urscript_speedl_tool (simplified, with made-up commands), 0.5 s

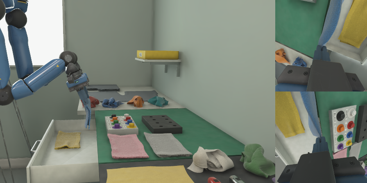R -251 257 1317, 35 93 7, 92 -36 17, 3. L -282 263 1507, 35 93 7, -92 36 -18, 5. Base. Camera 1181, 0 15 99, 100 -1 0

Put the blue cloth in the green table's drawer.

right: speedl(in_tool([0.000, -0.004, 0.048, 0.02, 0.01, 0.00]), a=5)
right: rq_move(255)
left: speedl(in_tool([0.000, 0.005, 0.048, -0.02, 0.01, 0.00]), a=5)
left: rq_move(255)
set_base([0.000, 0.000, 0.000])
